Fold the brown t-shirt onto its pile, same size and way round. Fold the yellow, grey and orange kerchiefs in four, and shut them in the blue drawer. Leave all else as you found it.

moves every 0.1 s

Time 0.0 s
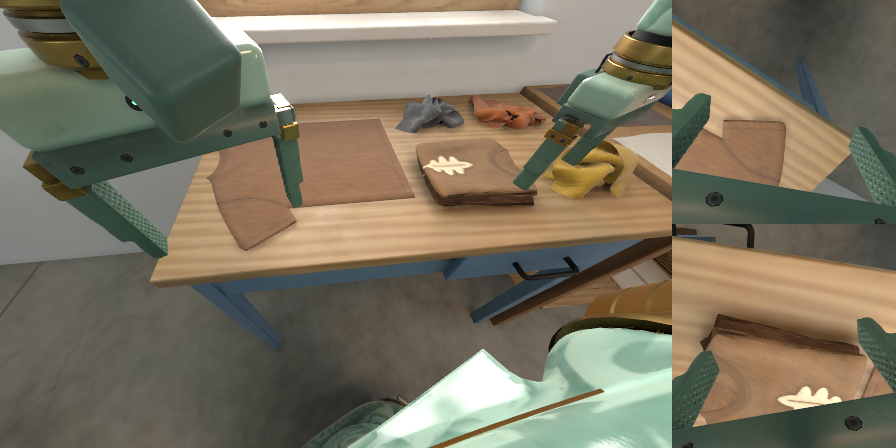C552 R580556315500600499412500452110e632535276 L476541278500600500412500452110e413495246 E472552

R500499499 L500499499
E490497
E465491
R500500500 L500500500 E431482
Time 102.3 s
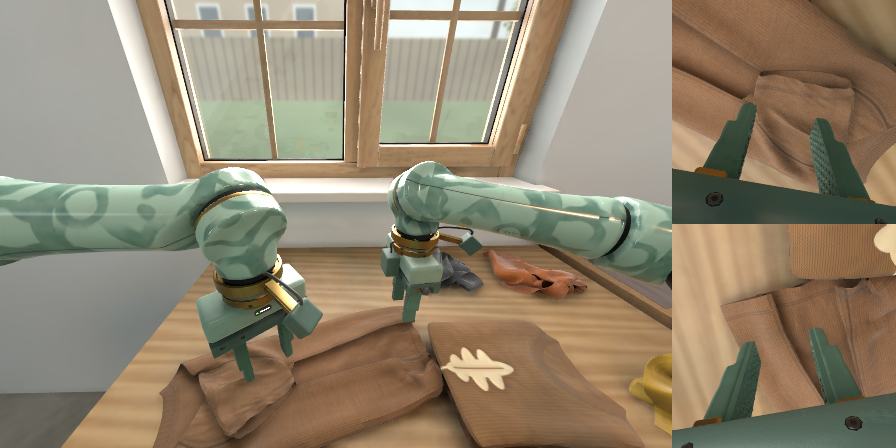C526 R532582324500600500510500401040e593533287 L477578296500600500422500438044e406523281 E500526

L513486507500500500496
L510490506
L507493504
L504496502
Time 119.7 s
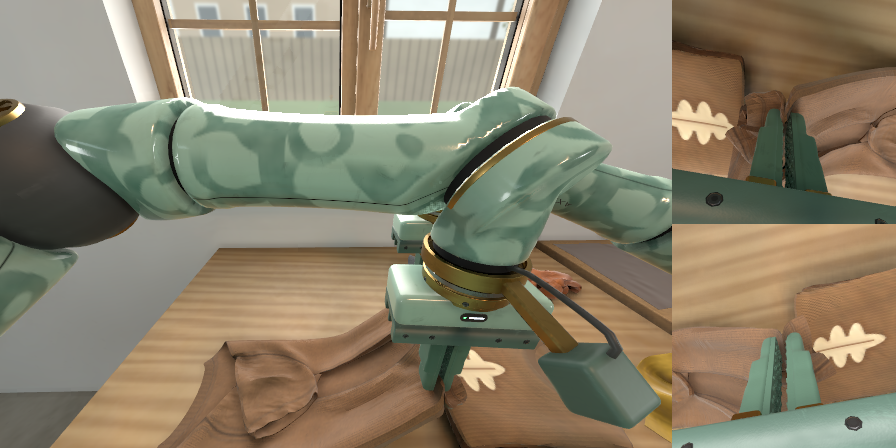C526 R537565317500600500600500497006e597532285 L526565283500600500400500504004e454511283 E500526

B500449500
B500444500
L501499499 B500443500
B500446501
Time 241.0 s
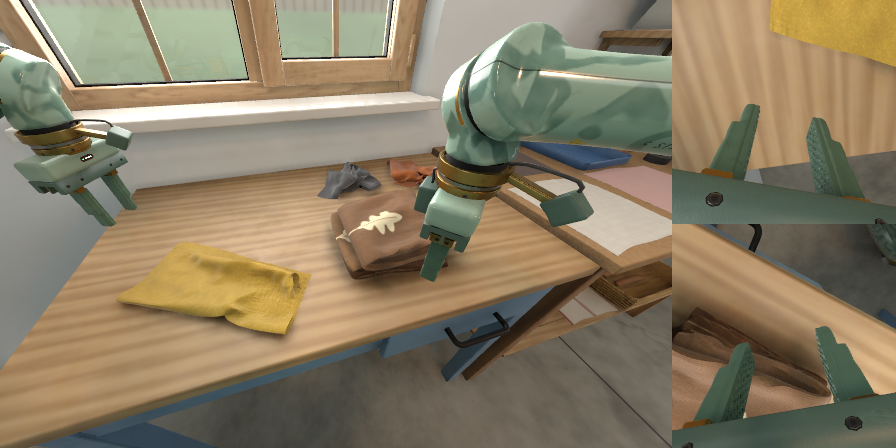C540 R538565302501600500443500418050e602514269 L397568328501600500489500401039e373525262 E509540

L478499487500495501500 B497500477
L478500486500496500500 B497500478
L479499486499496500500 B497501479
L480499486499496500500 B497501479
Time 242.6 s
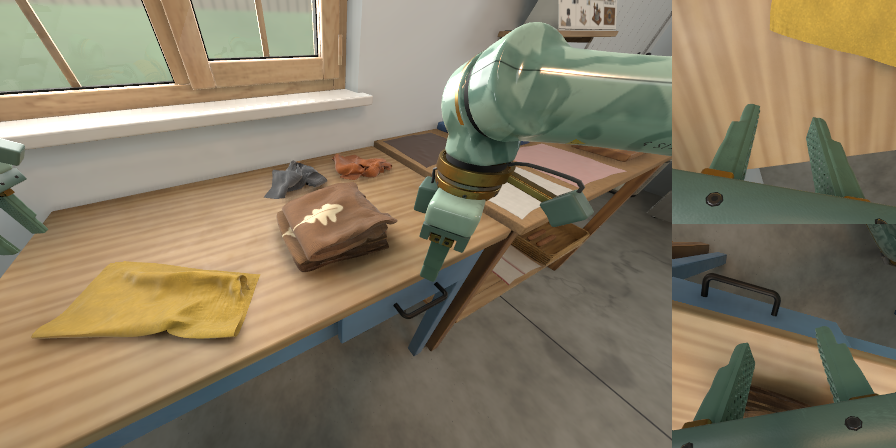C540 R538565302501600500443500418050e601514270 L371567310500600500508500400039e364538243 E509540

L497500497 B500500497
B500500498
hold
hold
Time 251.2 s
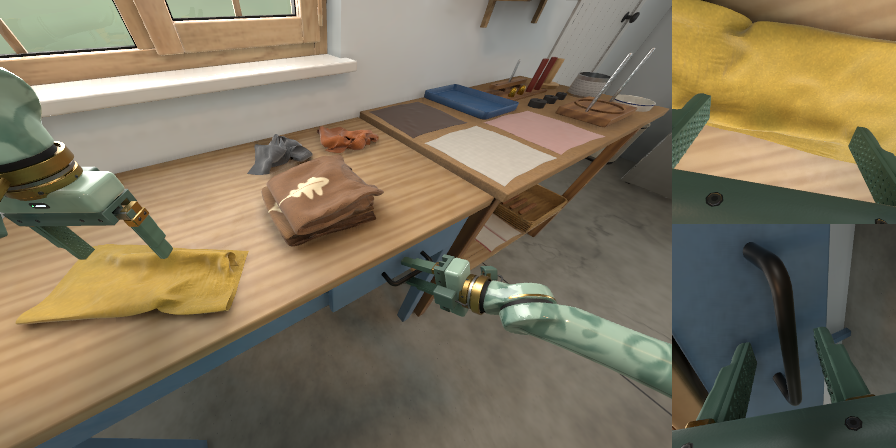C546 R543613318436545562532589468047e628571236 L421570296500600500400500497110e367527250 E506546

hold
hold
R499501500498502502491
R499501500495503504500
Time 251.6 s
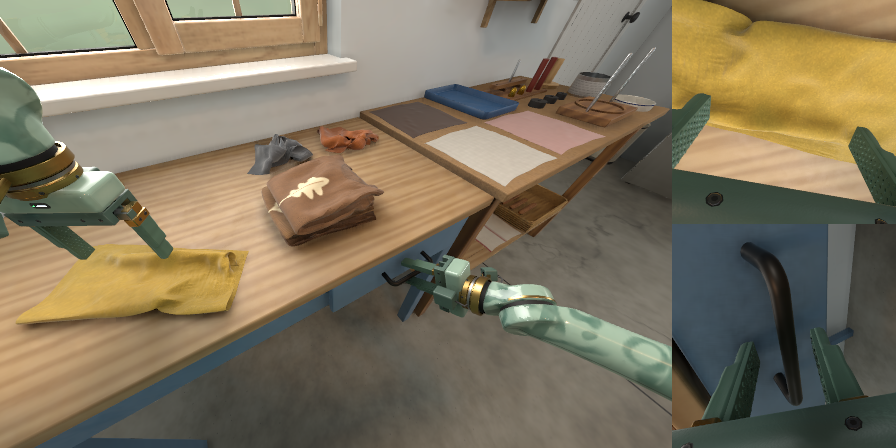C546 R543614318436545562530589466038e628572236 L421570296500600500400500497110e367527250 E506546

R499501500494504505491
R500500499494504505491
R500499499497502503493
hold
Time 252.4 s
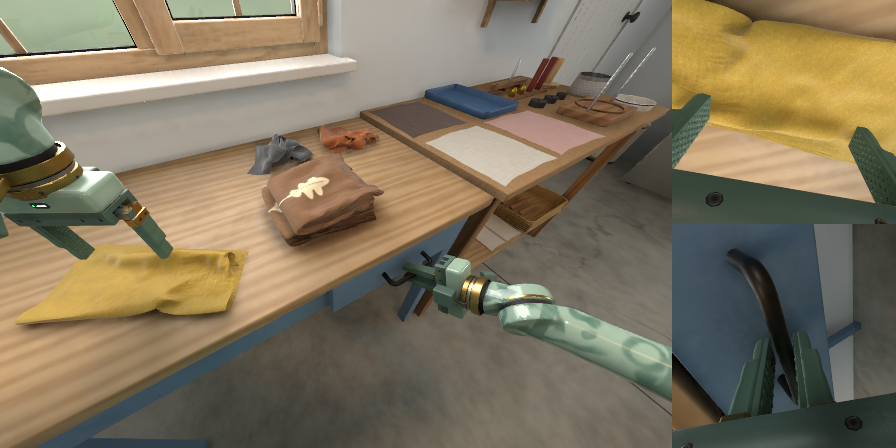C546 R543614318436546562524588460010e628572235 L421570296500600500400500497110e367527250 E506546

hold
R499497500500500500495
hold
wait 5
R500497498
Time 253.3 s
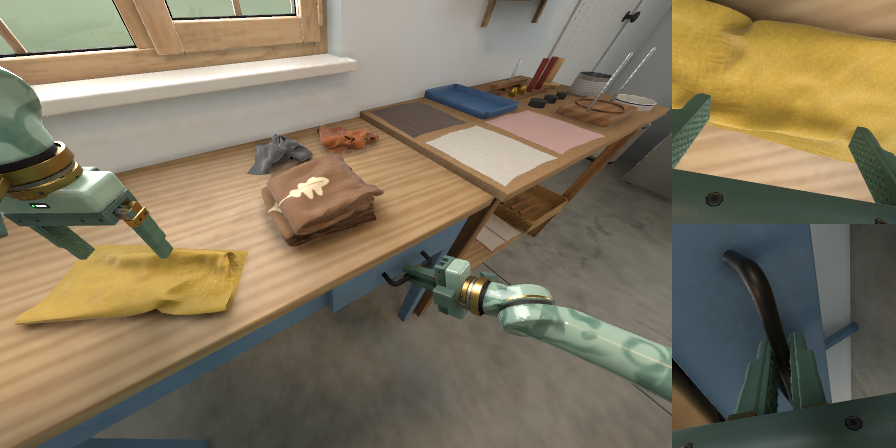C546 R543614318436546562525588460011e628572235 L421570296500600500400500497110e367527249 E506546

R502497495
R504497492
R507497487
R509497482
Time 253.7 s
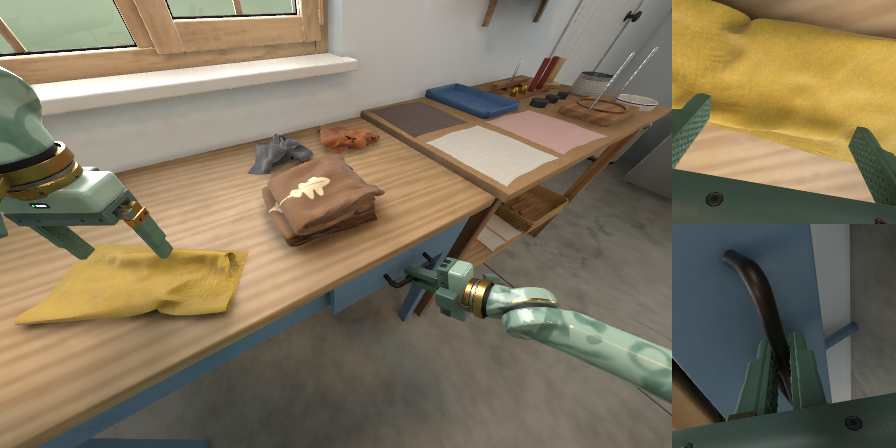C546 R544614316436546562525588460011e629571233 L421570296500600499400500497110e367527249 E506546

R511497480
R512497478
R513497477
R513497477
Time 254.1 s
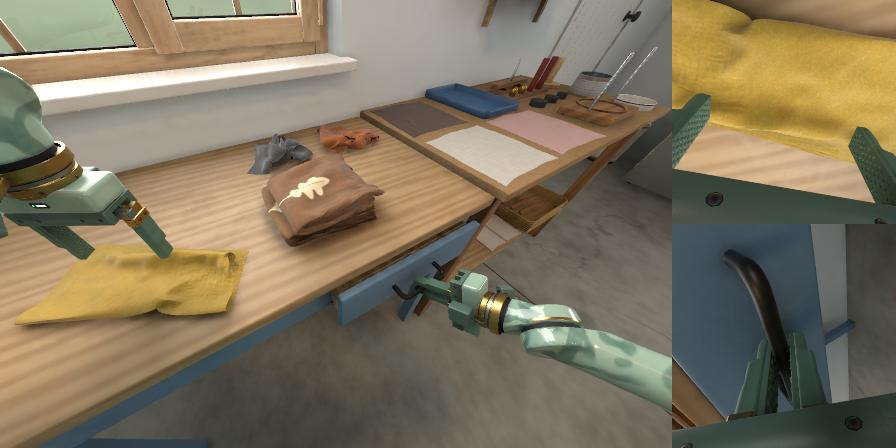C546 R547614310436546562525588460011e632568227 L421570296500600499400500497110e367527249 E506546

R513497477499501501500
R513498477
R513498477
R513498477
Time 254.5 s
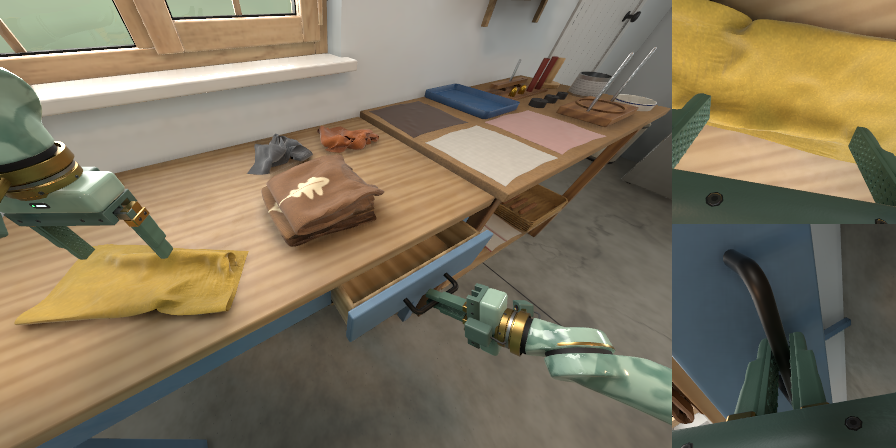C546 R552614301436546562525588460011e635564219 L421570296500600500400500497110e367527249 E506546

R514498477
R514498477499501501500
R514498478
R515498478
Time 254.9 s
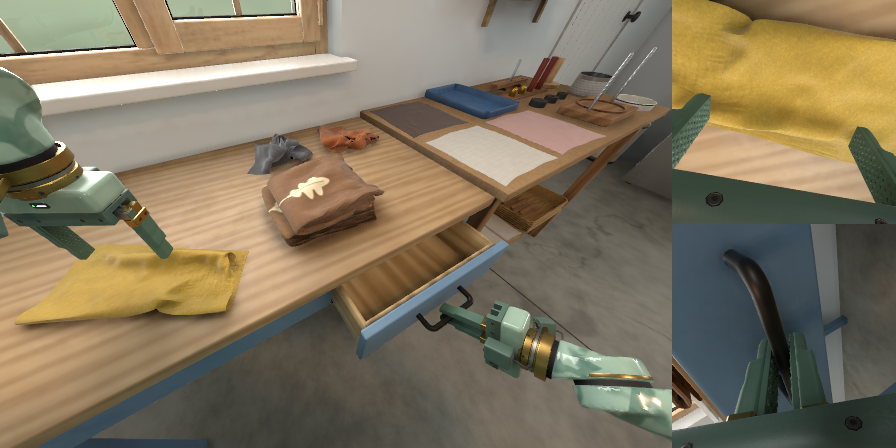C546 R557614293436546562525588460011e637558212 L421570296500600500400500497110e367527249 E506546

R516498478499502501500
R516498479
R517498480
R517498481500502500500
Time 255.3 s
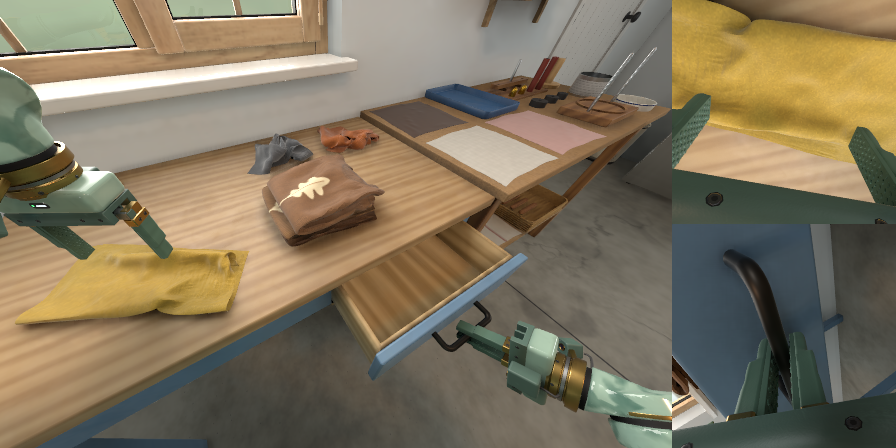C546 R561614286436545562525588460011e637553203 L421570296500600500400500497110e368527249 E506546

R516499482500504500500
R513499484501506500500
R512499485501507501500
R511499486
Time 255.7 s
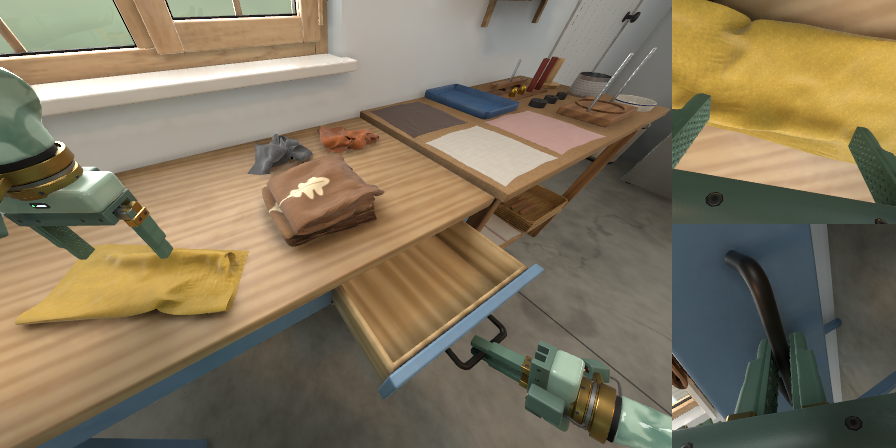C546 R564614278438545564524589461011e636551193 L421570296500600500400500497110e368527249 E506546

R509500488500504501500
R508500490
R506500492500502501500
hold
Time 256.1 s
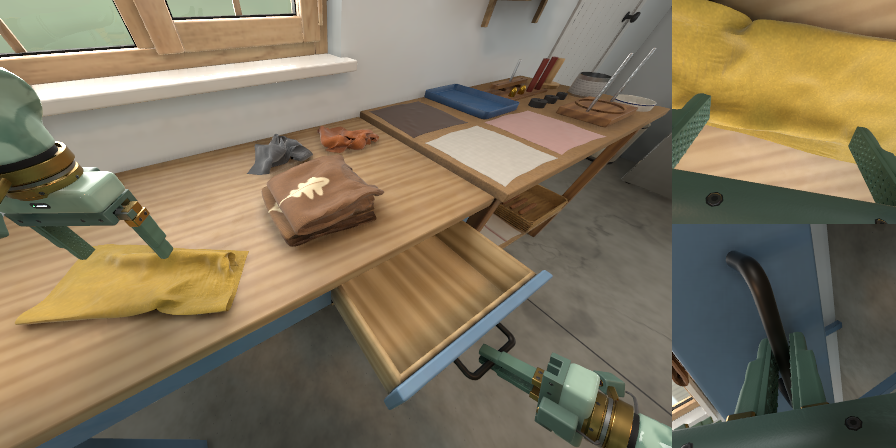C546 R566614275438544565524589462011e635550189 L421570296500600500400500497110e368527249 E506546

hold
hold
R504500495
R505500493
R506500492
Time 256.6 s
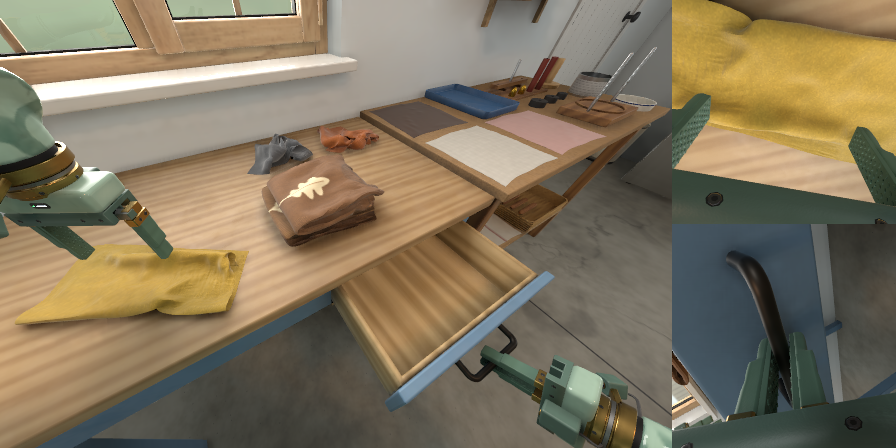C546 R567614274438544565524589462011e635549188 L421570296500600500400500497110e368527249 E506546

R506500491
R506500491
R506500491499501500500
R506500491
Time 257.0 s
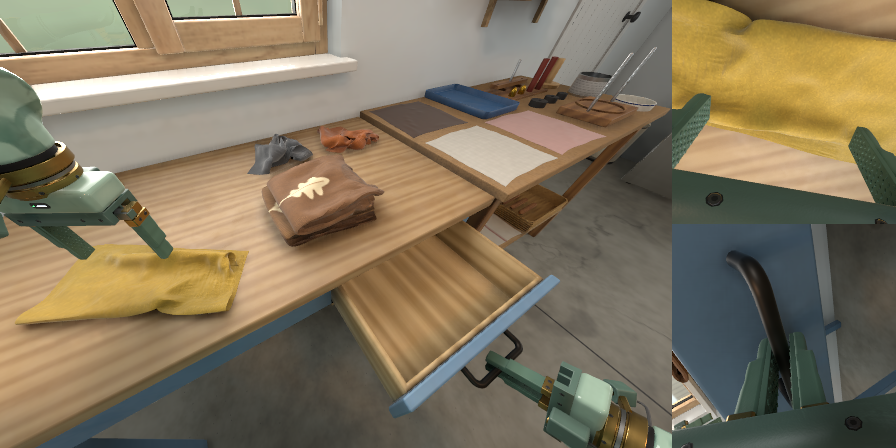C546 R568614272438544565524589462011e634548186 L421570296500600500400500497110e368527249 E506546

R506500491
R506500491
R506500491
R506500491
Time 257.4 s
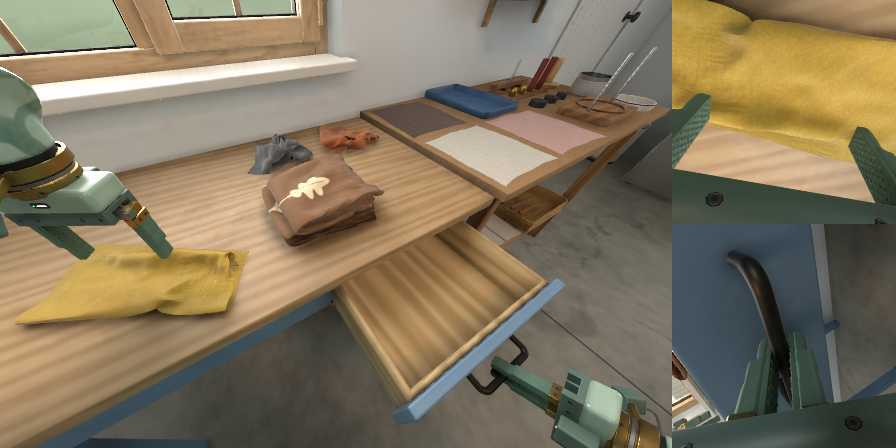C546 R569614270438544565524589462011e634546184 L421570296500600500400500497110e368527249 E506546

R506500491
R506500491
R506500491
R506500491
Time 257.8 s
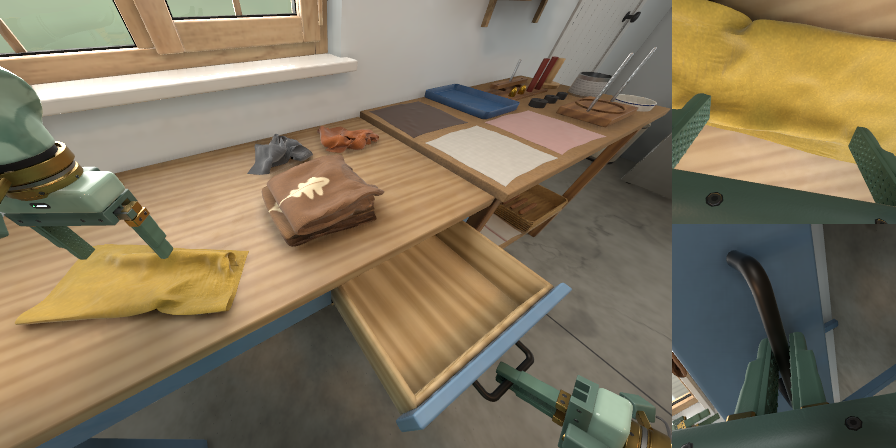C546 R570614268438544565524589462011e633545182 L421570296500600500400500497110e368527249 E506546

R506500490
R506500490
R505500490
R505500491
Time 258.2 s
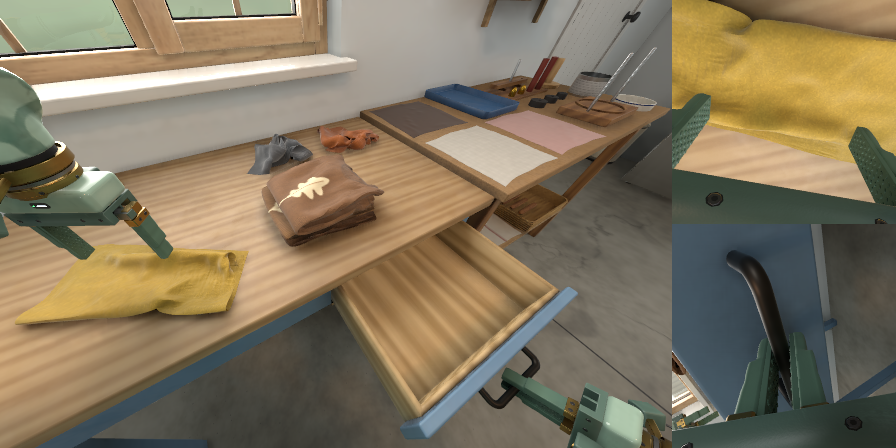C546 R571614266438544565524589462011e631545178 L421570296500600500400500497110e367527249 E506546

R505500490
R505500490
R505500490
R505500490
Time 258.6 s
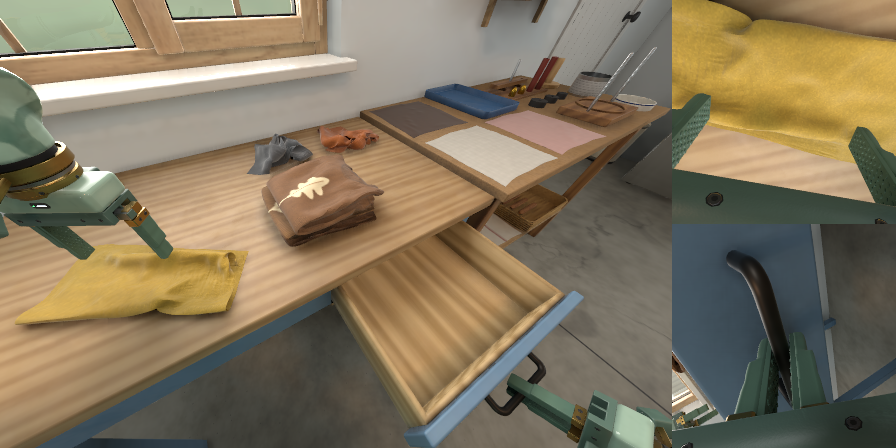C546 R572614264438545565524589462011e629545175 L421570296500600500400500497110e367527249 E506546

R505500490
R505500490
R505500490
R504499490
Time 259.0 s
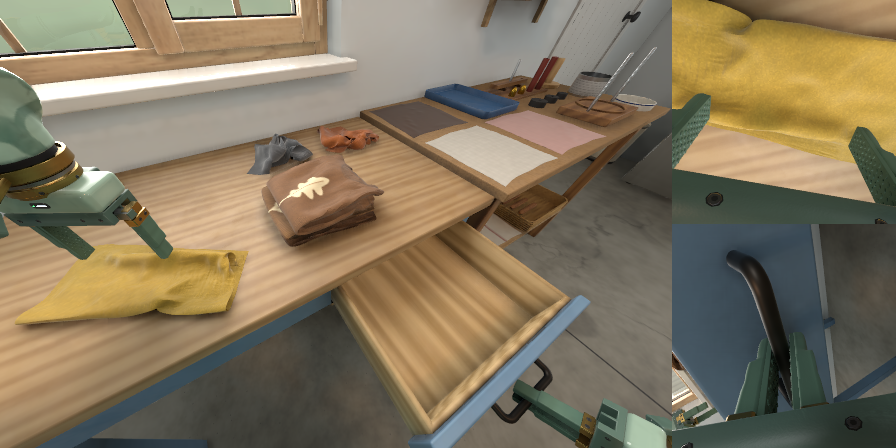C546 R574614262438545565524589461011e627544172 L421570296500600500400500497110e367527249 E506546

R504499490
R504499490
R504499490
R504499490
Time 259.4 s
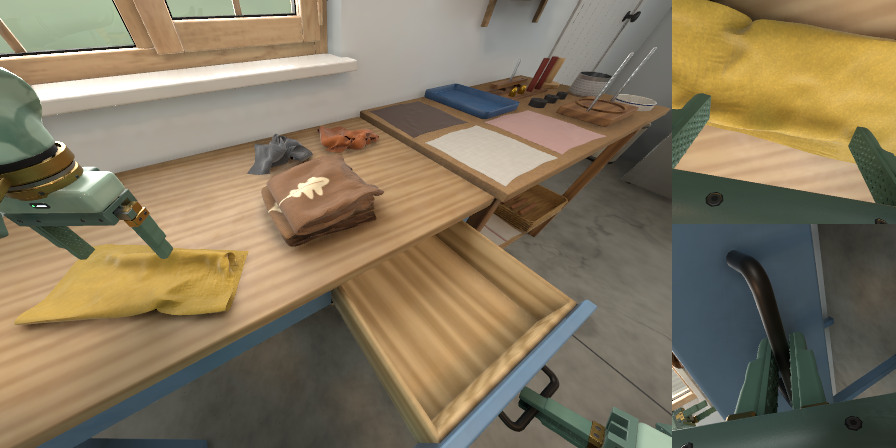C546 R575614259438545565524589461011e625545168 L421570296500600500400500497110e367527249 E506546

R504499489
R504499489
R503499490
R503499490
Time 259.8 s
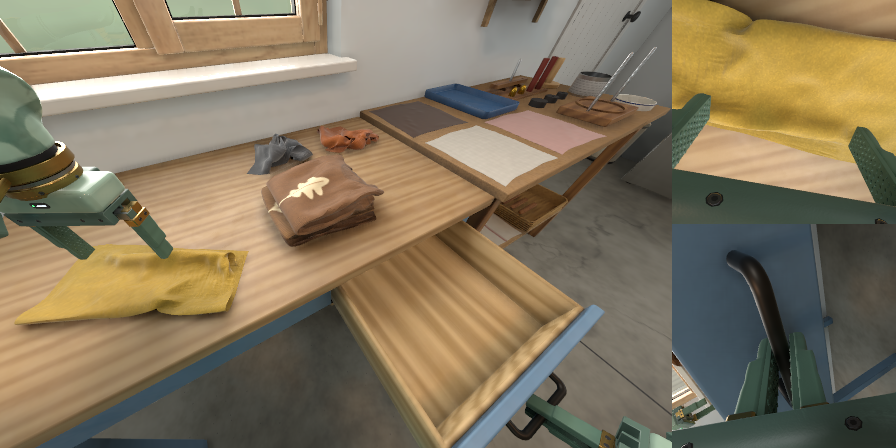C546 R576614257438545565524589461011e623545165 L421570296500600500400500497110e367527249 E506546

R503499489
R503499490
hold
hold
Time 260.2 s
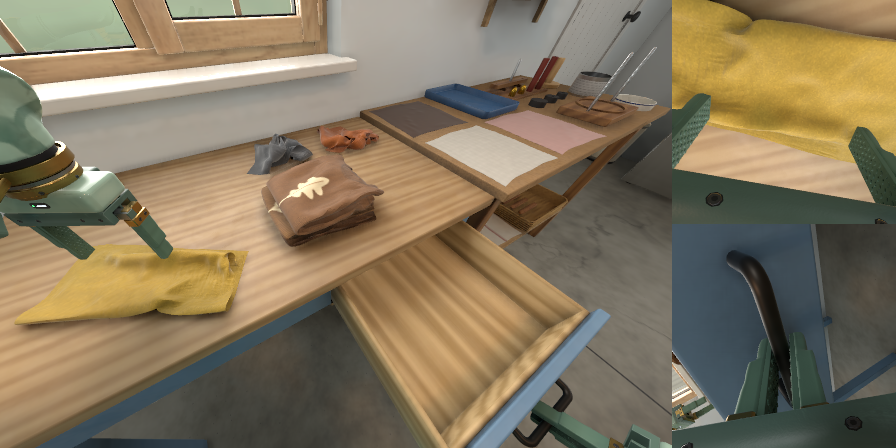C546 R577614256438545565524589461011e621544163 L421570296500600500400500497110e367527249 E506546

hold
R500499499500500500500
hold
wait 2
R500499500
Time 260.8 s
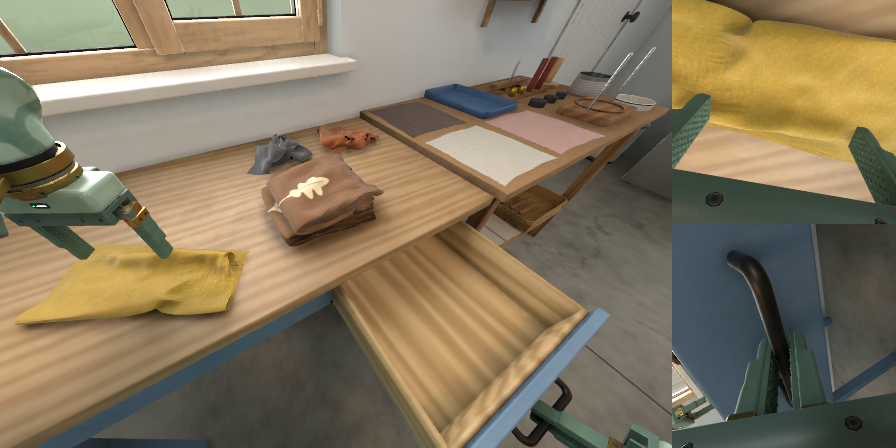C546 R577614256438545565524589461011e621545163 L421570296500600500400500497110e367527249 E506546

hold
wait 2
R500499500500500500520
hold
hold
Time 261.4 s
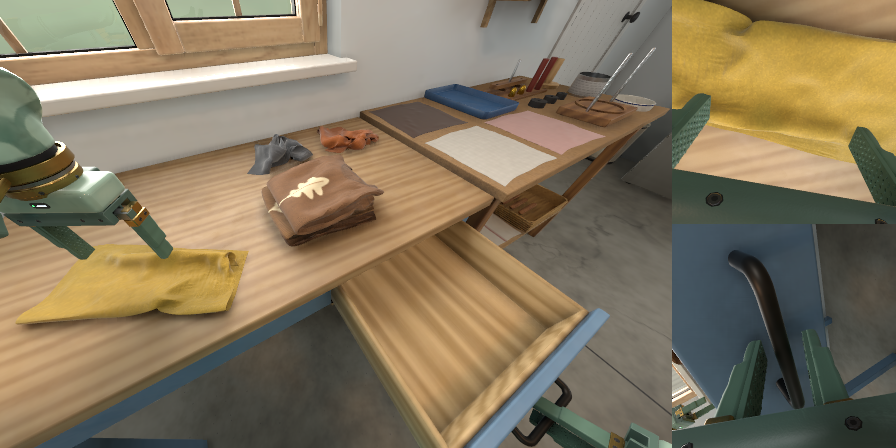C546 R577614256438545565524589461031e621545163 L421570296500600500400500497110e367527250 E506546

hold
R500500498
R502499494e492502491 L499501499
R505498490500501501500e486503485 L499503498
R508496489e483502481 L498505498
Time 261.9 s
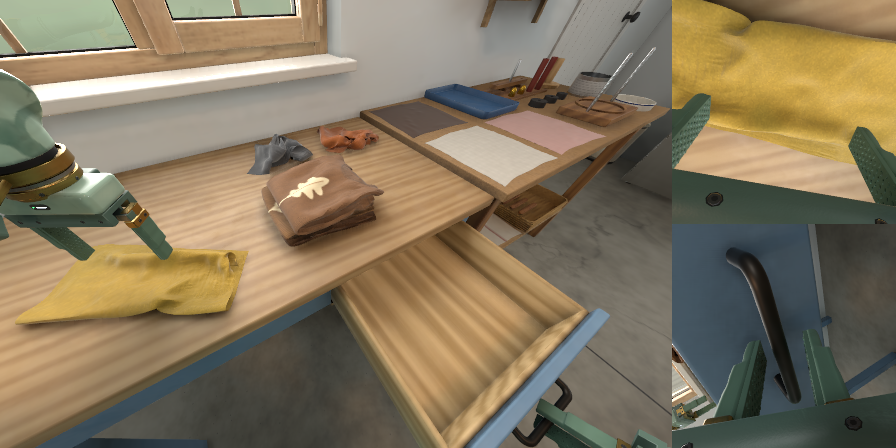C546 R578613254438545565523589461031e619545160 L420571296500600500400500497110e367528249 E506546

R509494488500501500503e483499483 L498508497
R510492488e482499483 L498510497
R511489487500500500504e480499483 L498512497501500500500
R511488489e481500485 L498512497
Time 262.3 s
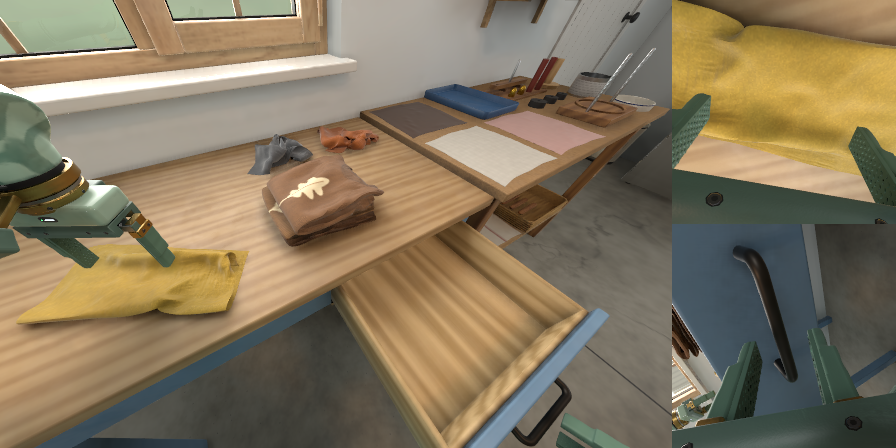C546 R582611250439545566523589461038e611545153 L420575295500600500400500497110e366530248 E506546

R509487490500499500504e483500487 L498513497
R508484491e483500487 L499513498
R507483491500500500503e483499488 L499513498
R506484492e484500490 L499513498
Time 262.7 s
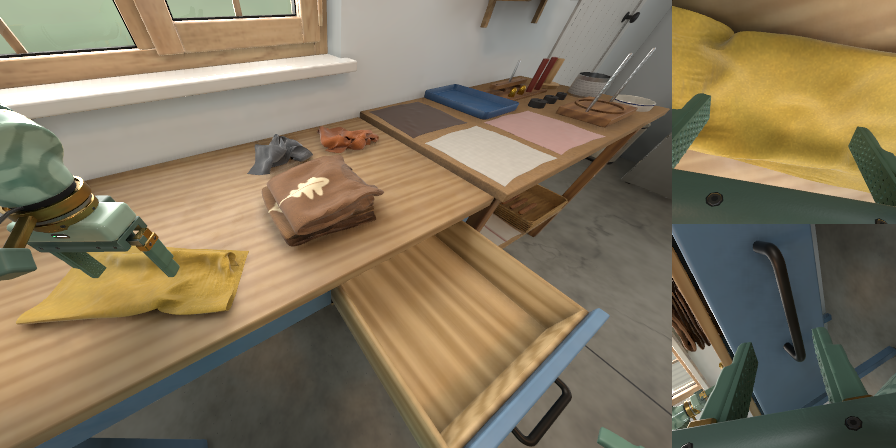C546 R586605246439545565524589461045e603544147 L419580294500600500400500497110e366532246 E506546

R504485494e488499493 L499511498
R503488497e491501495 L500508499
R502491498e494502497 L500505500
L500503500
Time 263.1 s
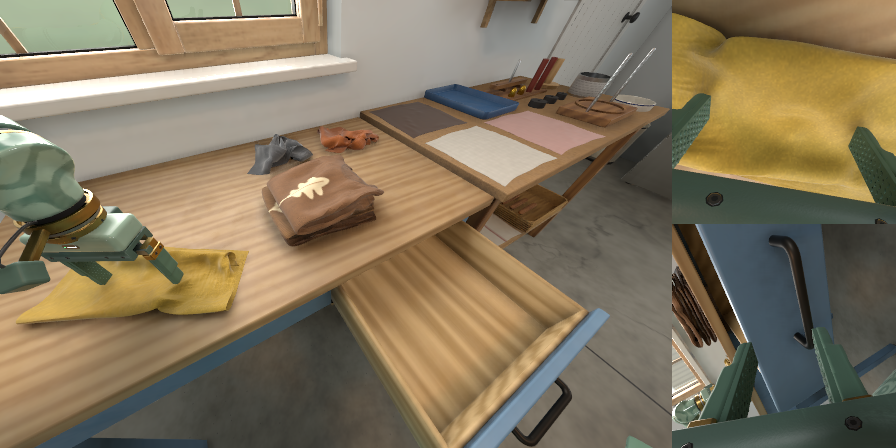C546 R588599244439545565523589460045e599544145 L419584293500600500400500497110e365533246 E506546

hold
hold
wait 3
L500501499
L500502500
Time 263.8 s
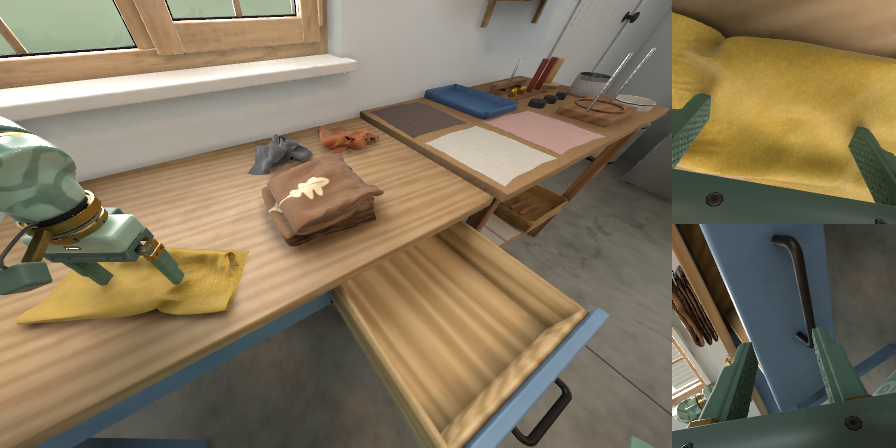C546 R588599244439545565523589460045e599545145 L419585293500600500400500497110e365533245 E506546

L500502500
L500502500
L500502499
L500503499
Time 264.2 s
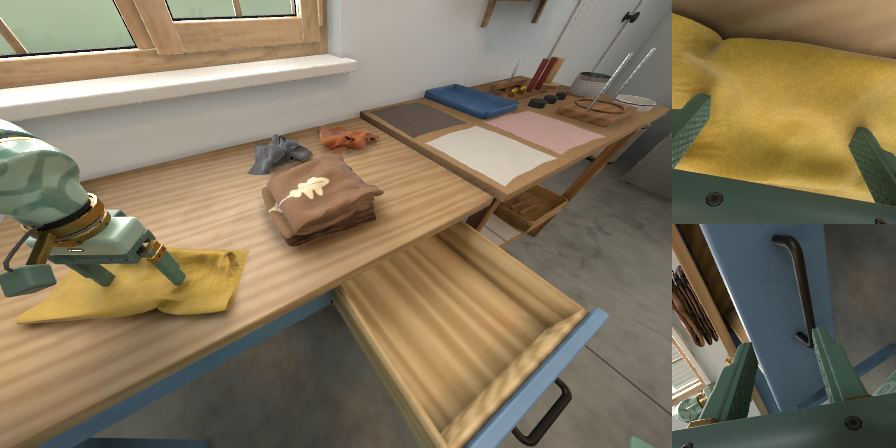C546 R588599244439545565523589460045e599545145 L419586293500600500400500497110e365533245 E506546

hold
L500502500
L500502500
L500503500500500500494
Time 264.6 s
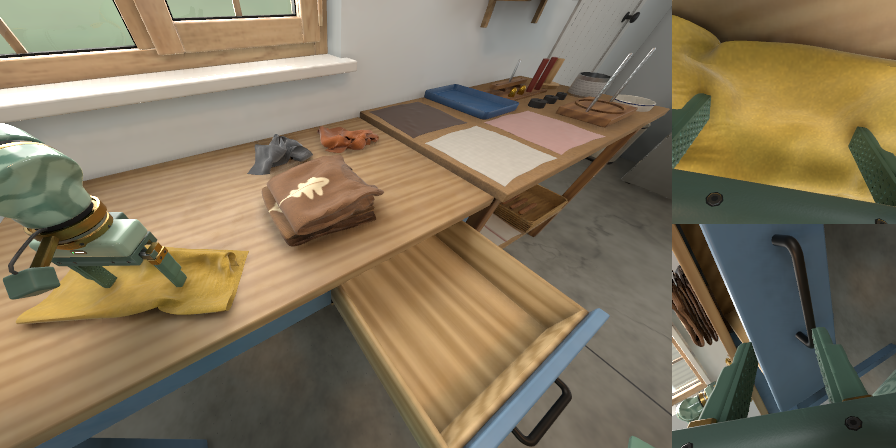C546 R588599244439545565523589460045e599545145 L419587293500600500400500497110e365534246 E506546

L500502500
L500502500
L500503500
L500502499500500500495
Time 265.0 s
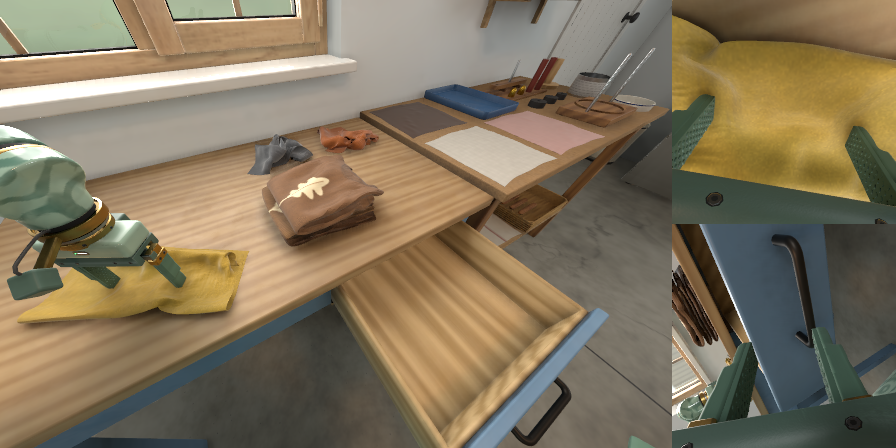C546 R588599244439545565523589461045e599545145 L419588294500600501400500497099e365534246 E506546

hold
L499502500500500500495
hold
L500502500500500500495
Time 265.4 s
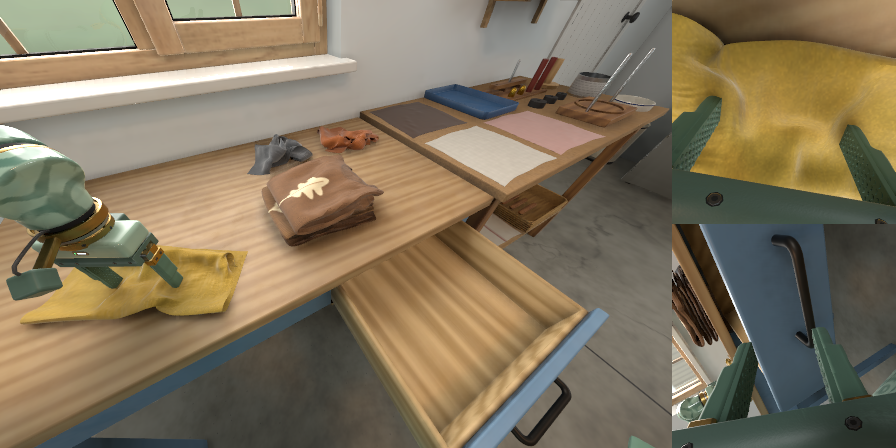C546 R588599244439545565523589461045e599545145 L419588294500600500400500497094e365534246 E506546

hold
L500502499500500500495
hold
L499502500500500500494
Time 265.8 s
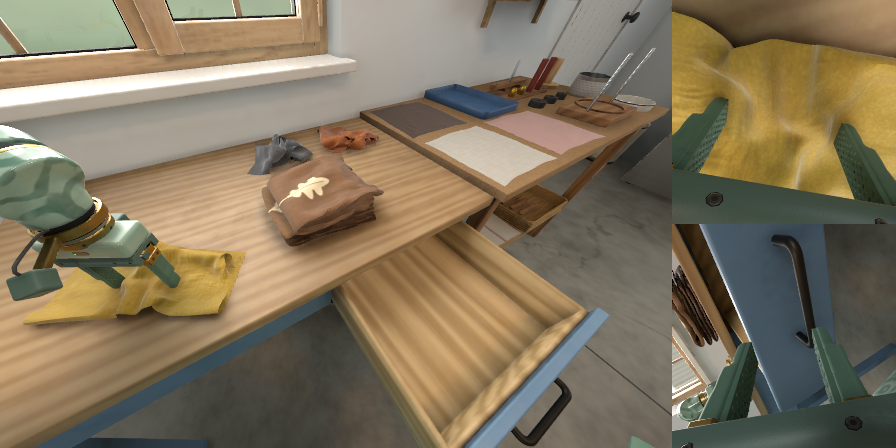C546 R588599244439545565523589460045e599545145 L419588294500600501400500497079e365534246 E506546

hold
L499502500500500500495
hold
L500502500500500500495
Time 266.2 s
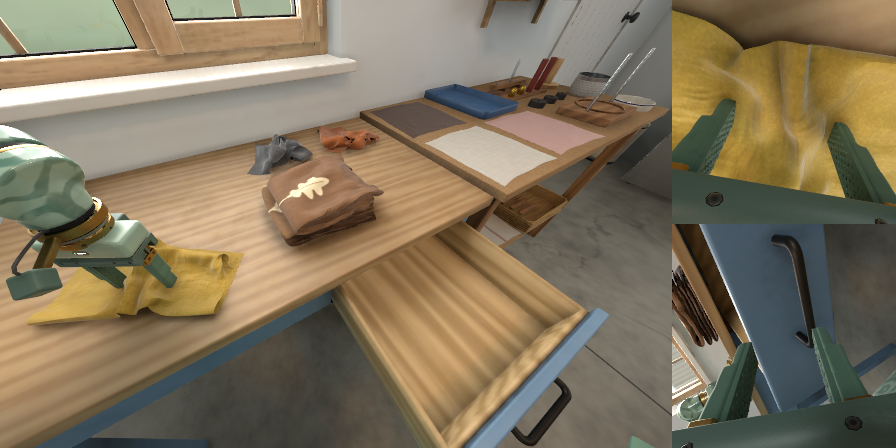C546 R588599244439545565523589460045e599545145 L419588294500600501400500497069e365534246 E506546

hold
L500502499500500500494
hold
L499502500500500500496
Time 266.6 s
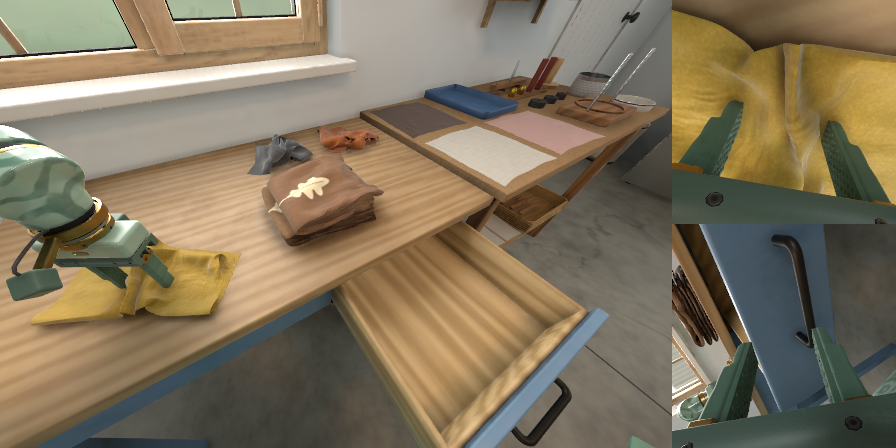C546 R588599244439545565523589460045e599545145 L419588294500600501400500497059e365534246 E506546

hold
L500502500500500500494
hold
L500502499500500500495
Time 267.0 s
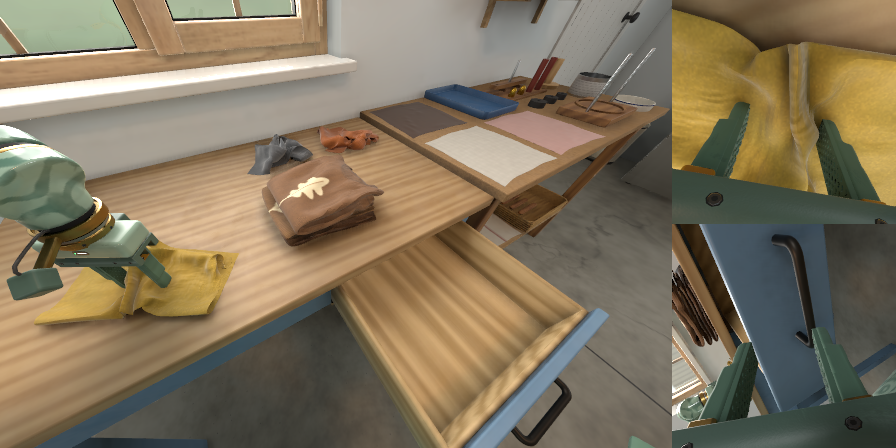C546 R588599244439545565523589460045e599545145 L419588294500600501400500497048e365534246 E506546

hold
L499502500500500500494
hold
L500502500500500500495
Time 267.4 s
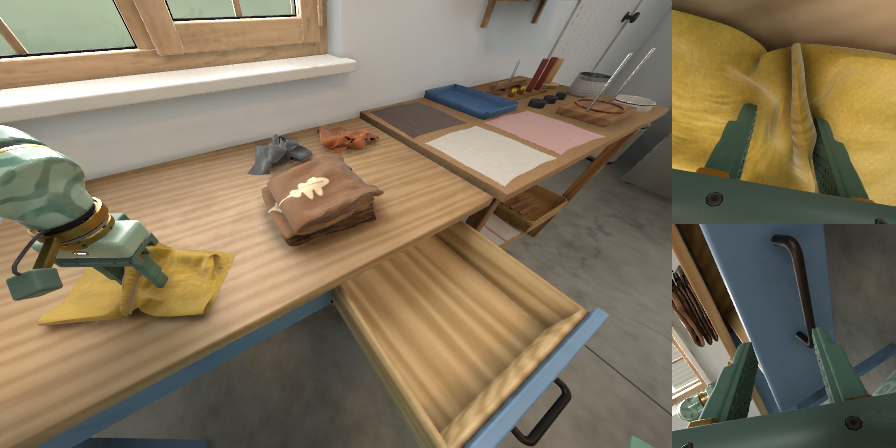C546 R588599244439545565523589461045e599545145 L419588294500600501400500497038e365534246 E506546

hold
L500503499500500500495
hold
L499502500500500500495
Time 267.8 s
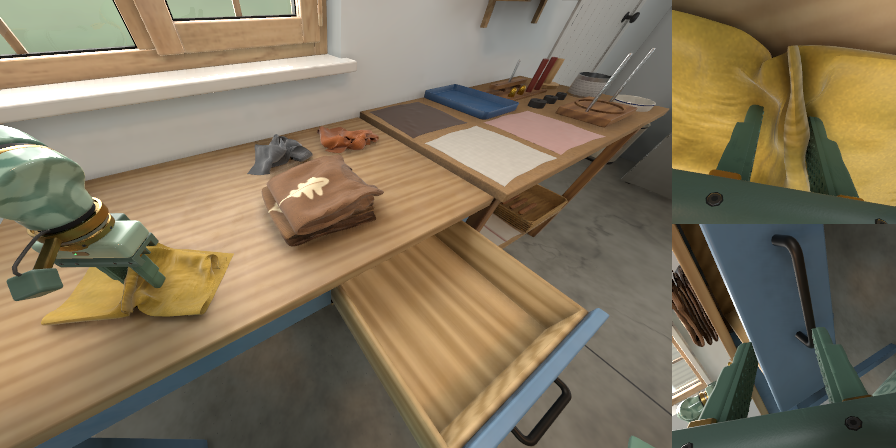C546 R588599244439545565523589460045e599545145 L419588294500600501400500497028e365534246 E506546

hold
L499502500500500500495
hold
L500502500500500500494
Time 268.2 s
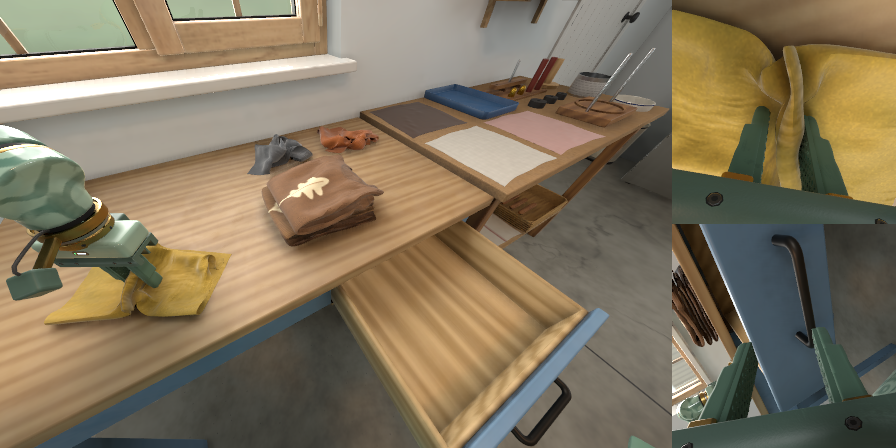C546 R588599244439545565523589461045e599545145 L419588294500600501400500497017e365534246 E506546

hold
L500502499500500500495
hold
L499502500500500500494
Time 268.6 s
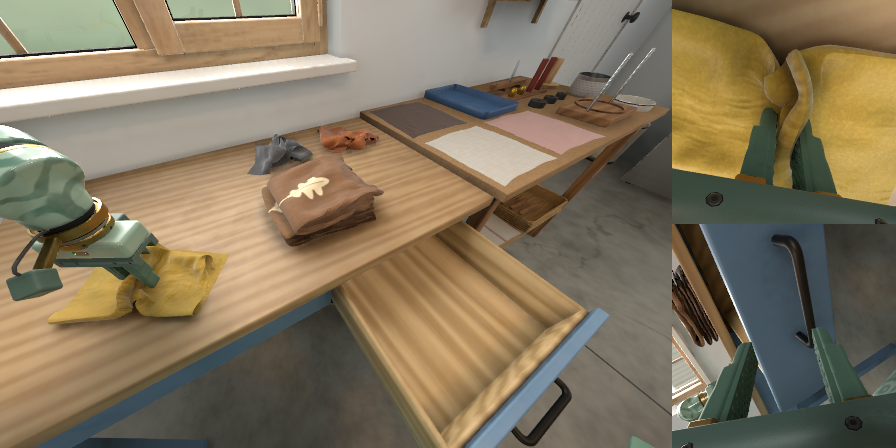C546 R588599244439545565523589460045e599545145 L419588294500600501400500497005e365534246 E506546

L499503500500500500494
L500502500500500500495
hold
hold
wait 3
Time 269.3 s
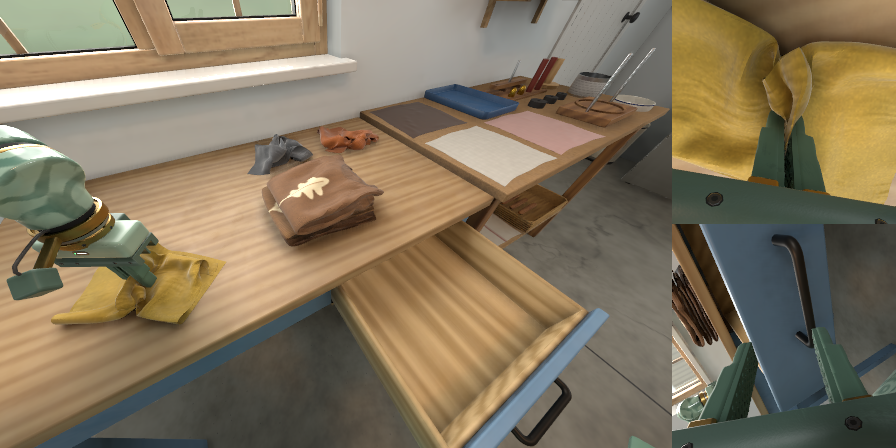C546 R588599244439545565523589460045e599545145 L419588294500600501400500497003e365534246 E506546

L500498500
L500495499
L500490499
L500485499
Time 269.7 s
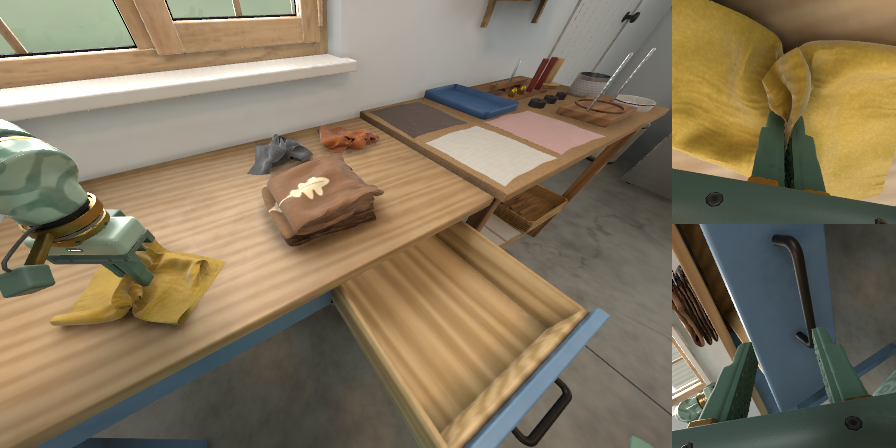C546 R588599244439545565523589460045e599545145 L419585293500600501400500497003e365533246 E506546

L500480500
L501479499499501499500
L501478499
L501478499499499500500
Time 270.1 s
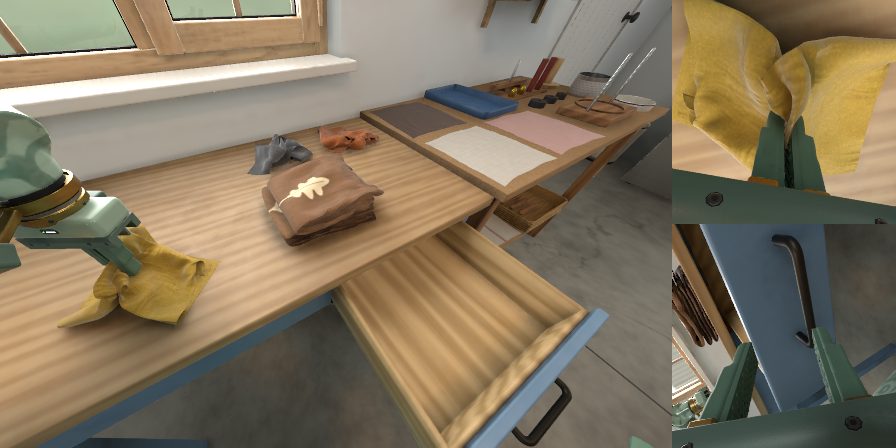C546 R588599244439545565523589460045e599545145 L419576293501600500400501498003e366532246 E506546

L503477499
L505477498
L507477498500499500500
L508478498500498500500
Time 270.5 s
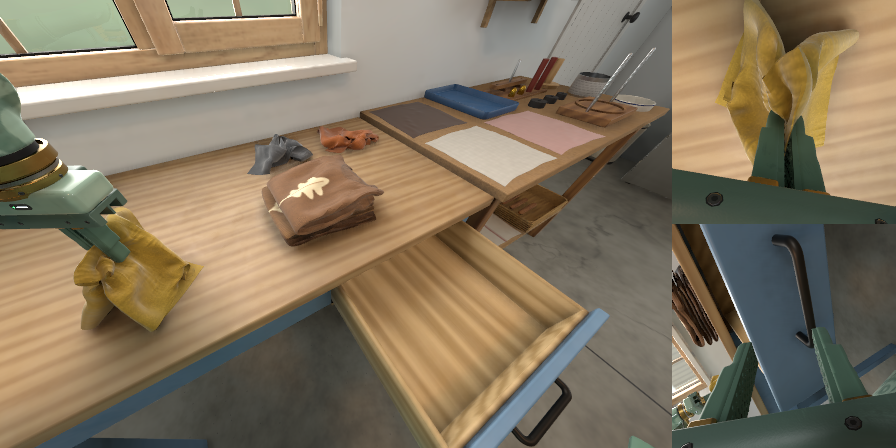C546 R588599244439545565523589460045e599545145 L421568293500600500400500496003e367528248 E506546

L510480498500498500500
L511481498500498500500
L512482498500498500500
L512484498500498500500
